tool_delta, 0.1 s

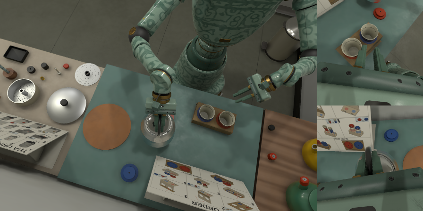R 39 801 191, -3 70 -71, -100 0 4, 11. L 385 838 340, -69 70 -19, -26 0 96, 19. Base. Camera 1019, 4 94 34, 100 -5 0

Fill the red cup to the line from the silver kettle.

R507450497507502494489 L500500499500500500500 B500500500
